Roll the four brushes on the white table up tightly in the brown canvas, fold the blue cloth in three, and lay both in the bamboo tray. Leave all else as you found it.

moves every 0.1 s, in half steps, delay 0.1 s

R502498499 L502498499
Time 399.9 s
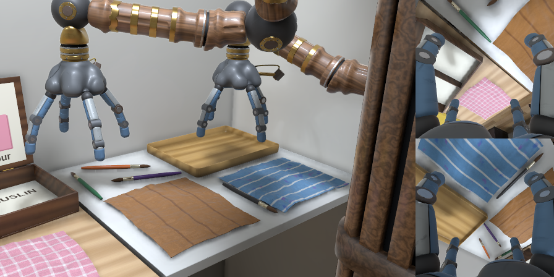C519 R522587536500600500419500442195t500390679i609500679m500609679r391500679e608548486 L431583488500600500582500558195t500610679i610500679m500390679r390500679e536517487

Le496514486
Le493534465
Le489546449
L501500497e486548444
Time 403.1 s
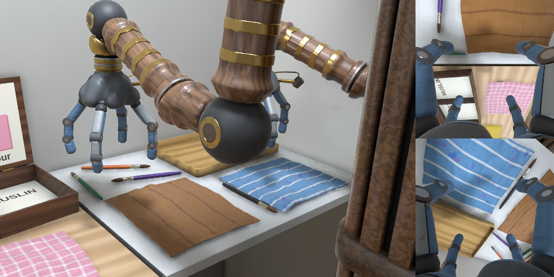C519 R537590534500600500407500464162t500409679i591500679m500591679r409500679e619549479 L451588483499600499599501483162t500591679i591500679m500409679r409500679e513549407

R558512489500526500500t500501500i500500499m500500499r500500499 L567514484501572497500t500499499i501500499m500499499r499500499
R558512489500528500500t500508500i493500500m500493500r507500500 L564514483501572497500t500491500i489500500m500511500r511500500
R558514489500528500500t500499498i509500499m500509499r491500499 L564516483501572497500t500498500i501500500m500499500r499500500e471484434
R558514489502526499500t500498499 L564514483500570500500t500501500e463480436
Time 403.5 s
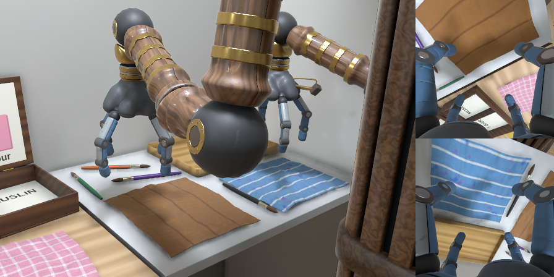C519 R549593532499600500401499484149t500414680i582500679m500582679r418500679e628549471 L465591479499600500575500434150t500587679i583500679m500417679r417500679e509547390

R557512490502526499500 L564514483500570500500
R555512491500526500500 L565514485501572497500
R552510490500524500500 L564514483501570497500
R546508492499520498500 L563514484501568497500e455478464
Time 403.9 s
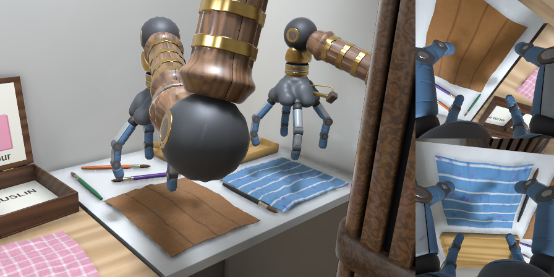C519 R561596530499600500400499504159t500411679i589500679m500589679r411500679e637546462 L480595476499600500530500405159t500590679i589500679m500411679r411500679e501542377

R535508493499516498500 L558514484500562500500e453480472
R526506496500512500500 L545510490500548500500e464484482
R519504496500508500500 L531506493501534497500
R512502497 L518502494501518497500
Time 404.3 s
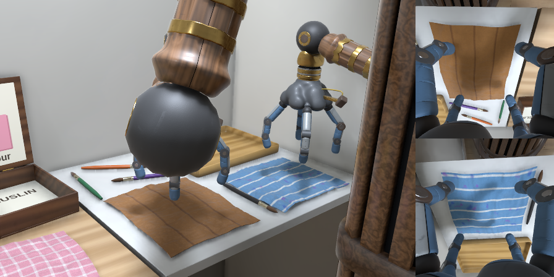C519 R568597529500600500401500515159t500411679i589500679m500589679r411500679e641545457 L490597474499600500488500401159t500590679i589500679m500411679r411500679e492538371

R505500497500502500500
hold
hold
hold
hold
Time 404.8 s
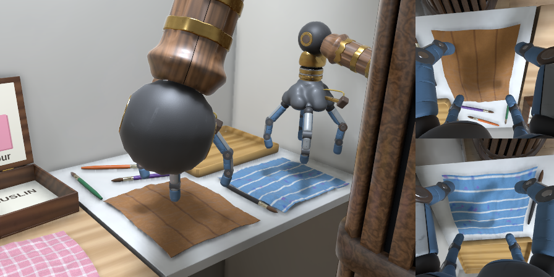C519 R569598528500600500401500517159t500411679i589500679m500589679r411500679e642544456 L492598473500600500483500401159t500590679i589500679m500411679r411500679e491537370

R504500500
L503498498
R503498498
hold
hold
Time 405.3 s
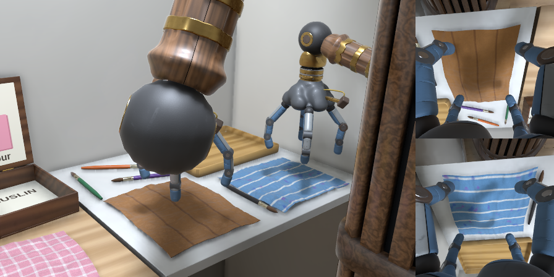C519 R569598528500600500401500517159t500411679i589500679m500589679r411500679e642544456 L492598473500600500483500401159t500590679i589500679m500411679r411500679e491537369

hold
Le509504504
Le527510503
Le538512506
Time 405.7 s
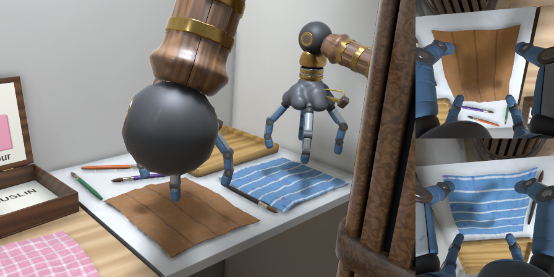C519 R569598528500600500401500517159t500411679i589500679m500589679r411500679e642544456 L492598473500600500483500401159t500590679i589500679m500411679r411500679e492537370

Le541512506
Le546512508
Le542510508
Le537510508
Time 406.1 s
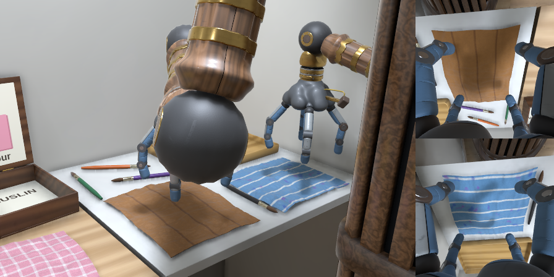C519 R569597528500600500401500517159t500411679i589500679m500589679r411500679e642545456 L492598473500600500483500401159t500590679i589500679m500411679r411500679e500540370

Le536510509
Le535508508
L502498499e535506508
Le533506509
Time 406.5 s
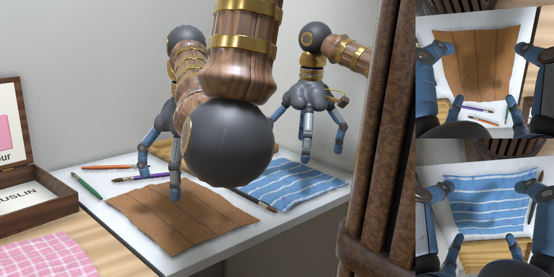C519 R569597528500600500401500517159t500411679i589500679m500589679r411500679e642545456 L492598473500600500483501401159t500590679i589500679m500411679r411500679e508542371

Le533506509
Le531504510
Le531504510
Le529504511
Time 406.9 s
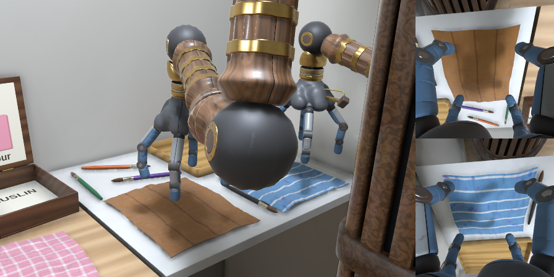C519 R569597528500600500401500517159t500411679i589500679m500589679r411500679e642545456 L492598473500600500483500401159t500590679i589500679m500411679r411500679e515543373

Le527504510
hold
hold
hold
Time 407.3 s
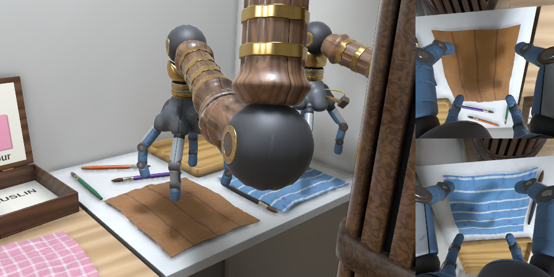C519 R569598528500600500401500517159t500411679i589500679m500589679r411500679e642545456 L492598473500600500483500401159t500590679i589500679m500411679r411500679e520544375

hold
R502492499e500492500 L502492499e504494502
R502478499e500478500 L502478499e504480502
R502462499e500464500 L502462499e501466502
R502454499e500458500 L501452497e499460503
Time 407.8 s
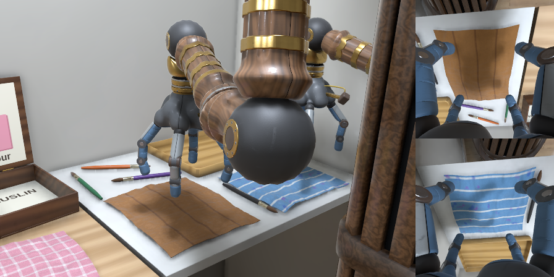C519 R569594528500600500401500517159t500411679i589500679m500589679r411500679e642543456 L492594473500600500483500401159t500590679i589500679m500411679r411500679e521542375

R501452497e498458501 L501450497e499458503
R501456497e500458500 L502456499e498458501
R502468499e502458499 L502470499e500458500
R502486499 L502486499e500476500
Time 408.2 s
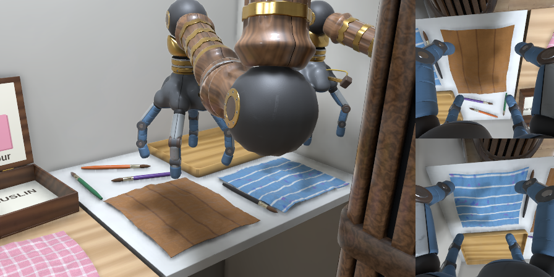C519 R569584528500600500401500517159t500411679i589500679m500589679r411500679e641534456 L492584473500600500483500401159t500590679i589500679m500411679r411500679e521533375

hold
hold
hold
hold
B500501501
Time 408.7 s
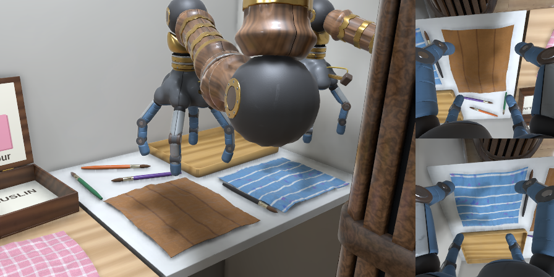C519 R569584528500600500401500517159t500411679i589500679m500589679r411500679e642531456 L492584473500600500483500401159t500590679i589500679m500411679r411500679e521530375

B503505510
B506511523
L496500498500500500500 B508515530
L494502497 B506512523
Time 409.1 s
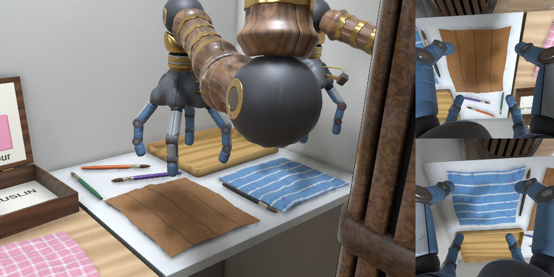C519 R564584528499600500401499514159t500411679i589500679m500589679r411500679e638530457 L489583470500600500486500401159t500590679i589500679m500411679r411500679e520530373

hold
hold
hold
hold
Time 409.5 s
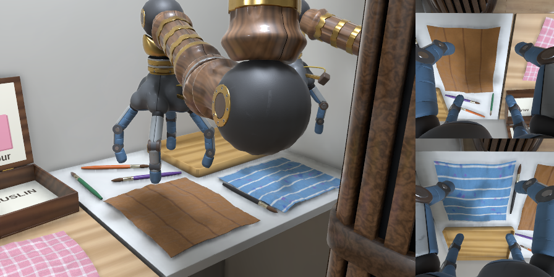C519 R555584526500600500400500509159t500411679i589500679m500589679r411500679e633531459 L482584465501600500491500400159t500590679i589500679m500411679r411500679e519530369

hold
hold
hold
hold
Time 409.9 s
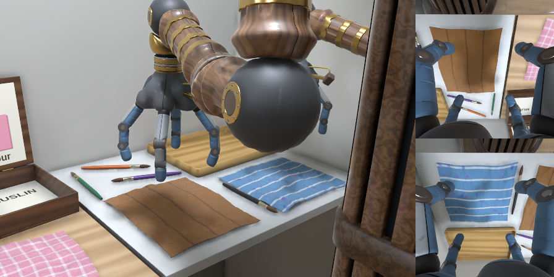C519 R557584526500600500400500510159t500411679i589500679m500589679r411500679e634531459 L483584466500600500490500400159t500590679i589500679m500411679r411500679e519530370

hold
hold
Rt500509500i495500500m500495500r505500500 L500504512500510500500t500493500i497500500m500503500r503500500
Rt500514500i490500500m500490500r510500500 L494510529500524500500t500488500i491500500m500509500r509500500
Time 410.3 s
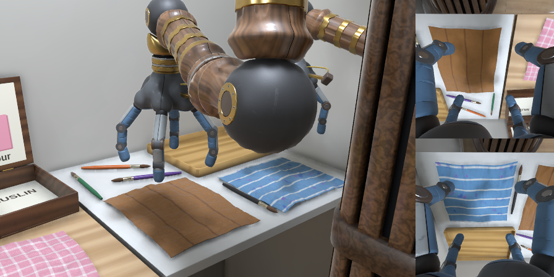C519 R556584526500600500400500510159t500411679i589500679m500589679r411500679e634531459 L483584466500600500490500400159t500590679i589500679m500411679r411500679e519530369

Rt500513500i488500500m500488500r512500500 L488518551500540500500t500488500i489500500m500511500r511500500
Rt500506500i488500500m500488500r512500500 L484526567500554500500i489500500m500511500r511500500
Ri488500500m500488500r512500500 L481528578501562502500t500497500i489500500m500511500r511500500
Rt500502500i488500500m500488500r512500500 L480528581501564502500t500497500i489500500m500511500r511500500
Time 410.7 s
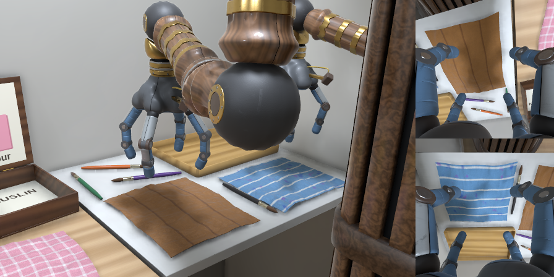C519 R556584526500600500400500510133t500425679i577500679m500577679r423500679e634531459 L480588476501600500463500407136t500577679i578500679m500422679r422500679e515532380

Rt500505500i488500500m500488500r512500500 L480530581501566502500t500495500i488500500m500512500r512500500
Rt500508500i488500500m500488500r512500500 L481530583501566502500t500493500i488500500m500512500r512500500
Rt500511500i488500500m500488500r512500500 L480530581501566502500t500490500i488500500m500512500r512500500
Rt500512500i488500500m500488500r512500500 L479530582503566501500t500489500i488500500m500512500r512500500
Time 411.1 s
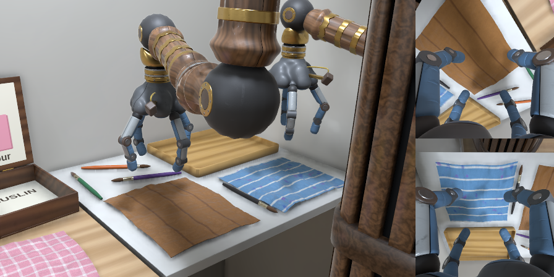C519 R556584526500600500400500510113t500430679i562500679m500562679r438500679e634530459 L475595494501600499423500437116t500571679i564500679m500436679r436500679e513535398

Rt500512500i488500500m500488500r512500500 L479530582503566501500t500488500i487500500m500513500r513500500
Rt500512500i488500500m500488500r512500500 L479530582502566503500t500488500i487500500m500513500r513500500
Rt500512500i488500500m500488500r512500500 L479530582502566503500t500487500i487500500m500513500r513500500
Rt500513500i488500500m500488500r512500500 L480528581501566502500t500487500i487500500m500513500r513500500
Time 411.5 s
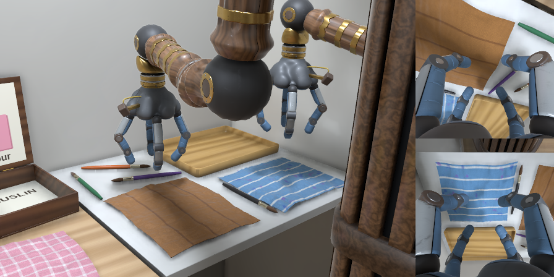C519 R556584526500600500400500510083t500445679i548500679m500548679r452500679e634530459 L471602512501600499402501483086t500556679i549500679m500451679r451500679e513534418

Rt500513500i488500500m500488500r512500500 L480526577503564501500t500487499i487500499m500513499r513500499
Rt500513500i495500500m500495500r505500500 L479526570504558502500t500487499i493500499m500507499r507500499
Rt500501499 L483520554504544502500t500494500i498500499m500502499r502500499
Rt500506497i489500496m500489496r511500496 L489512537502530503500t500495498i490500496m500510496r510500496
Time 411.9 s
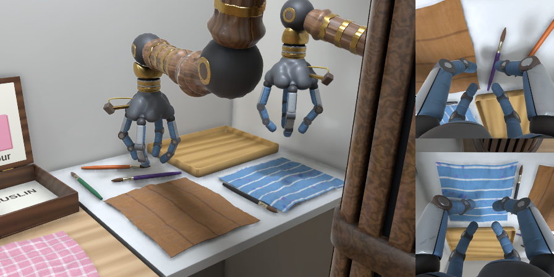C519 R556584526500600500400500510053t500462679i535500679m500535679r465500679e634530459 L466609530501600499405501530054t500539679i535500679m500465679r465500679e512530437

Rt500503500i497500500m500497500r503500500 L495504515501514502500t500499500i498500500m500502500r502500500
Rt500505499i494500498m500494498r506500498 L498500501503504501500t500497501
Rt500512495i484500492m500484492r516500492
Rt500499501i502500501m500502501r498500501 L501498497t500498499i498500499m500502499r502500499
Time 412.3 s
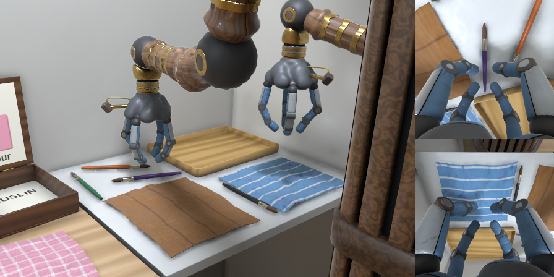C519 R556584526500600500400500510043t500467678i529500678m500530678r470500678e634530459 L465610535500600500410500543047t500535678i531500678m500469678r469500678e510528442

Rt500502500i496500499m500496499r504500499 Lt500490496i485500494m500515494r515500494
Rt500495503i511500505m500511505r489500505 Lt500499500i501500501m500499501r499500501
hold
R498498497
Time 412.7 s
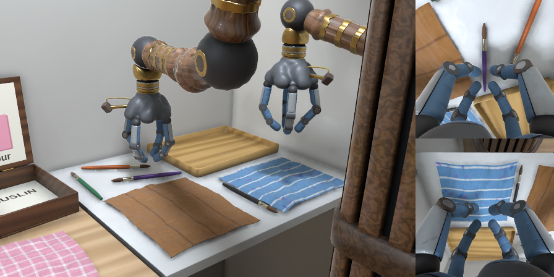C519 R556584526500600500400500510035t500470677i525500676m500525676r475500676e634530459 L465610535500600500410500543033t500528677i524500676m500476676r476500676e511528442

Rt500499501
hold
hold
L499512498
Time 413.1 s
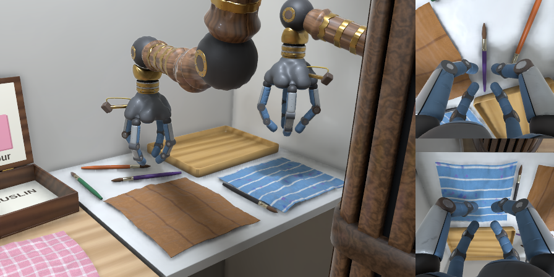C519 R556584526500600500400500510045t500468679i532500679m500532679r468500679e634530459 L465610535500600500410500543044t500532679i532500679m500468679r468500679e511528442

L498526497
L498534497
L496536498
L496534498
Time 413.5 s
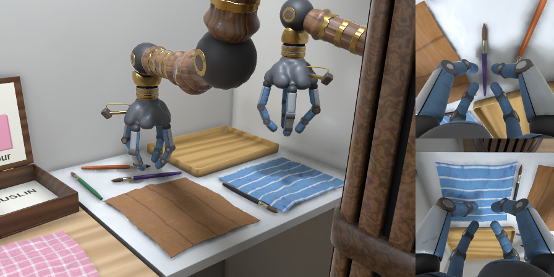C519 R556584526500600500400500510045t500468679i532500679m500532679r468500679e634530459 L464615535500600500410500543045t500532679i532500679m500468679r468500679e510528443

L500528496500502500500
L501524497e504496511
L501520497
L502510499
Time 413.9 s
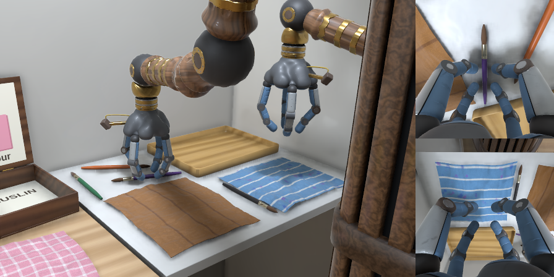C519 R556584526500600500400500510045t500468679i532500679m500532679r468500679e634531459 L464622534500600500410501544045t500532679i532500679m500468679r468500679e510527444

L501502497
hold
hold
Lt500496500i495500500m500505500r505500500
hold
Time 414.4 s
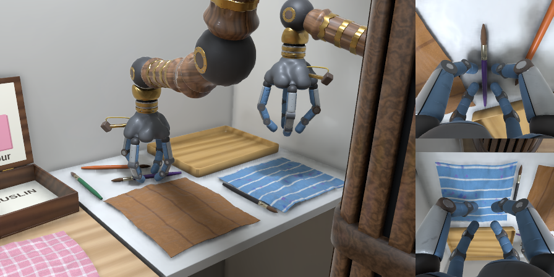C519 R556584526500600500400500510045t500468679i532500679m500532679r468500679e634531459 L464623535500600500410500544045t500532679i532500679m500468679r468500679e510527445

Lt500495500i495500500m500505500r505500500
Lt500496500i495500500m500505500r505500500
Lt500496500i495500500m500505500r505500500
Lt500496500i495500500m500505500r505500500
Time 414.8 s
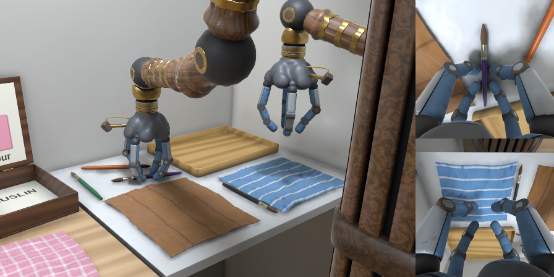C519 R556584526500600500400500510045t500468679i532500679m500532679r468500679e634531459 L464623535500600500410500544033t500527679i527500679m500473679r473500679e510527445

Lt500496500i495500500m500505500r505500500
Lt500496500i495500500m500505500r505500500
Lt500495500i495500500m500505500r505500500
Lt500495500i499500500m500503500r501500500
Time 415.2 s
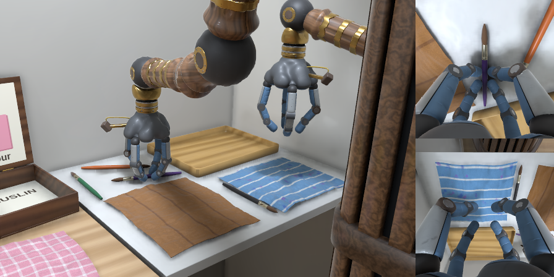C519 R556584526500600500400500510045t500468679i532500679m500532679r468500679e634531459 L464623535500600500410500544023t500521679i521500679m500479679r479500679e510527445

L501504497t500496498i493500496m500507496r507500496
Lt500488493i479500488m500521488r521500488
Lt500480486i468501479m499531478r531499479
Lt500479486m497529480r528498481
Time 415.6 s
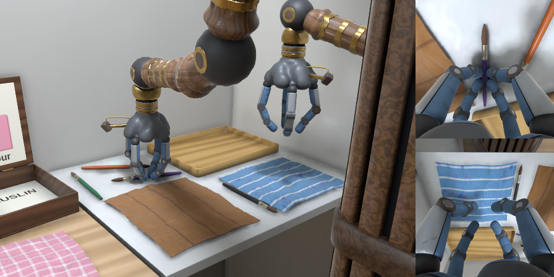C519 R556584526500600500400500510045t500468679i532500679m500532679r468500679e634531459 L464624535500600500410500544015t500518678i517498677m502483678r484501677e510527445

L501494497t500486492i478504486m496522486r521495487
L501478497t500488493i478505486r520494487
L501460497t500487492i476503484m497524484r523496485
L501448497t500486491i475503483m497525483r524496483
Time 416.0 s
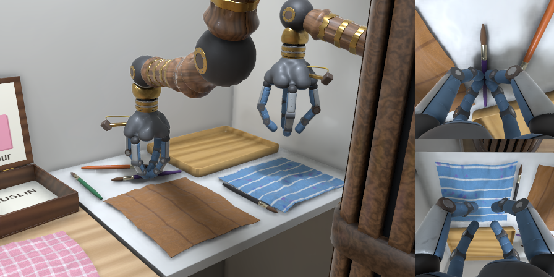C519 R556584526500600500400500510045t500468679i532500679m500532679r468500679e634531459 L464622535500600500410500544007t500513675i514497676m503486676r487504676e510527444

L501446497t500485490i474503482m497526482r525496482
L501452497t500484490i473503481m497527481r526496482
L501468497t500483489i472503480m497528480r527496480
L500486500i471503479m497529479r528496479
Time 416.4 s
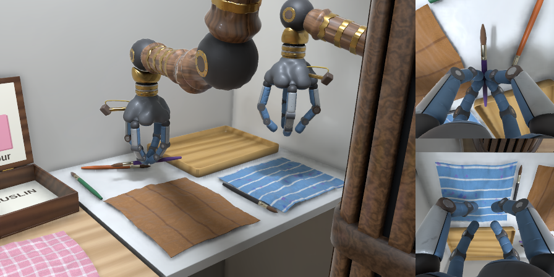C519 R556584526500600500400500510045t500468679i532500679m500532679r468500679e634531459 L464611534500600500410500544007t500513675i514497676m503487676r488504676e511528442

hold
hold
hold
L501498497
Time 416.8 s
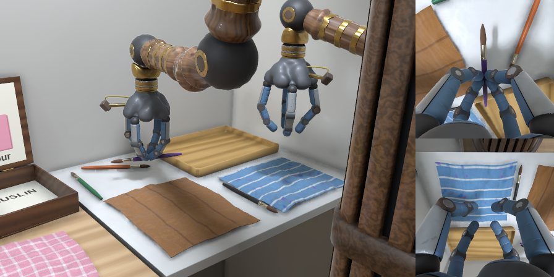C519 R556584526500600500400500510045t500468679i532500679m500532679r468500679e634531459 L464609534500600500410500544007t500513675i514497676m503487676r488504676e511528442

hold
L500498496
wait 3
L505498481500494500500
L513498462500486500500
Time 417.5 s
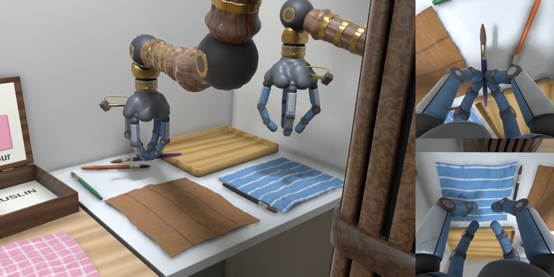C519 R556584526500600500400500510045t500468679i532500679m500532679r468500679e634531459 L464609534500600500410500544007t500513675i514497676m503487676r488504676e511528442

L521500437500476500500
L525502420500470500500
L527510415500468500500
L524520423500468500500
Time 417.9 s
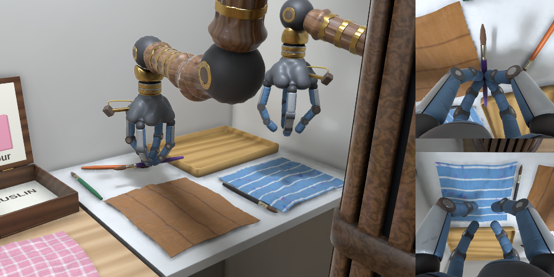C519 R556584526500600500400500510045t500468679i532500679m500532679r468500679e634531459 L468609522500600500404500529007t500513675i514497676m503487676r488504676e513532428

R500500500 L517536446500480500500
L509546472
L503546489
L501536497499500498500
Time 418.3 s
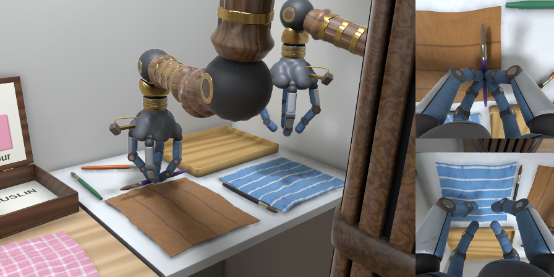C519 R556584526500600500400500510045t500468679i532500679m500532679r468500679e634531459 L472616510499600500401499514007t500513675i514497676m503487676r488504676e513534416

L500520500
hold
hold
hold
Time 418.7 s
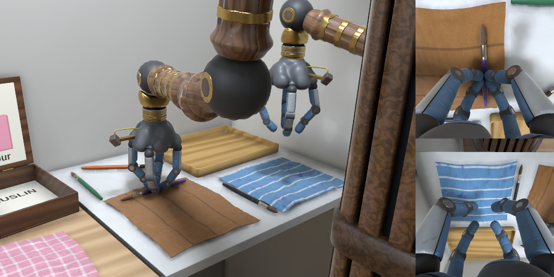C519 R556584526500600500400500510045t500468679i532500679m500532679r468500679e634531459 L472622511500600500401500514007t500513675i514497676m503487676r488504676e513534417

R491510489t500503500i497500500m500497500r503500500 L501498497t500487491i477503485m498523485r522497485
R479524480t500503499i496500499m500496499r504500499 L502494499t500495498i492501496m499508496r508499496
R463542468t500511495i485500493m500485493r515500493 L502480499t500501500i501500500m500499500r499500500
R451554459t500502499i498500499m500498499r502500499 L499464498t500502500i501500500m500499500
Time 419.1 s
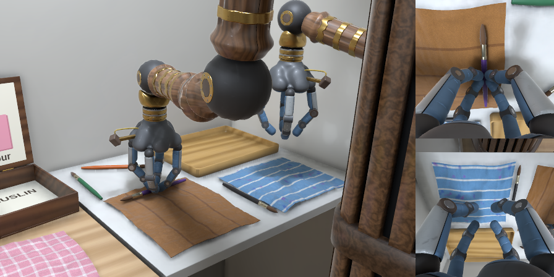C519 R554586524500600500400500510040t500470679i530500679m500530679r470500679e634531459 L472621510500600500401500514007t500513675i514497677m503486676r487504676e513534417

R444562452t500507497i491500496m500491496r509500496 L492444498t500503500i504500500m500496500r496500500
R440564449t500496503i505500504m500505504r495500504 L482434501500496500500t500511502i511501501m499489501r488498502
R441562451t500501500i498500500m500498500r502500500 L472450503500476500500t500515503i515502502m498485502r484497503
R448558454501498502500t500507497i489500495m500489495r511500495 L463476503500454500500i513502502m498487502r486497502
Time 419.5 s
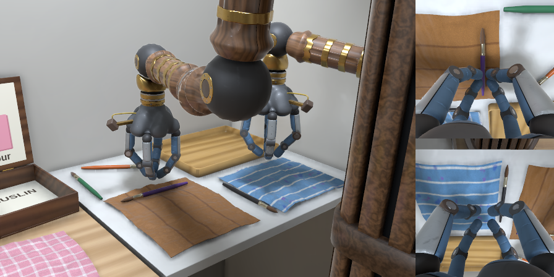C519 R542600515501600500400501510026t500476676i522500676m500522676r478500676e631532461 L470610511500600500401500513018t500519676i519498677m502482677r482503676e513534416

R459546466t500498502i504500502m500504502r496500502 L450494506500440500500t500507501
R474530476t500495503 L443502506500434500500
R487514486 L439504506500434500500m500498500r498500500
L434504506500432500500
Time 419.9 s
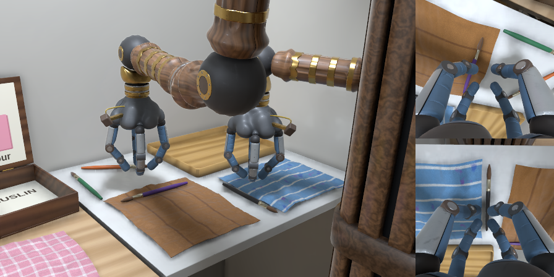C519 R533610507501600500400501509030t500474678i524500677m500524677r476500677e627533464 L459608512500600500404500472043t500532679i531499679m500469679r469500678e512534422

L432502507500432500500e492488553
L434502506500432500500
L437504507499434503500
L434504506499434503500
